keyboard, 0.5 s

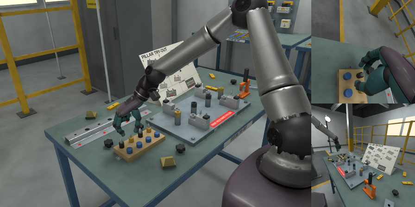R -118 494 767, 0 100 0, -97 0 -25, 33, tips 15 23 124, 23 71 125, 6 71 125, -10 40 66, -22 39 60. Base. Camera 591, -2 45 89, 100 4 0

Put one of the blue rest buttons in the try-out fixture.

> f25 x1
